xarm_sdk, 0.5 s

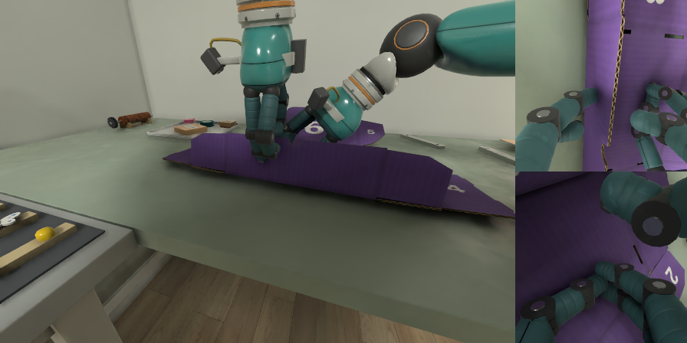R 551 48 821, 8 67 -74, 55 58 60, 0, tips 0 -2 144, 12 3 147, -12 5 147. L 466 65 863, 20 -3 -98, 97 -12 21, 33, tips 0 34 131, 12 -10 152, -12 -22 129. Base. Head 13 25. Camera 185 21 954, 88 20 -42, 23 -97 0
right.set_servo_cartesian([550.5, 48.0, 820.7, 141.0, -18.9, 151.3])
right.set_gripper_position(0)
right.move_thumb(0.0, -2.5, 143.5)
right.move_index(11.5, 2.8, 146.9)
right.move_middle(-11.5, 5.0, 147.0)
left.set_servo_cartesian([465.7, 64.5, 863.3, 168.1, 0.2, 83.1])
left.set_gripper_position(222)
left.move_thumb(0.0, 33.8, 130.9)
left.move_index(11.5, -10.4, 152.0)
left.move_middle(-11.5, -21.9, 128.7)
base.move(0.0, 0.0, 0.0)
head.move(13.1, 25.0)

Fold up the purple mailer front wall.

right.set_servo_cartesian([548.3, 48.0, 808.4, 142.4, -19.6, 151.1])
right.move_thumb(0.0, -1.4, 143.1)
right.move_index(11.5, -2.8, 144.6)
right.move_middle(-11.5, -2.9, 144.1)
left.set_servo_cartesian([499.6, 61.0, 852.5, 158.4, -0.1, 82.8])
left.set_gripper_position(101)
left.move_thumb(0.0, 33.6, 130.6)
left.move_index(11.5, 3.7, 146.7)
left.move_middle(-11.5, -22.0, 128.8)
base.move(-0.1, -0.2, 0.0)
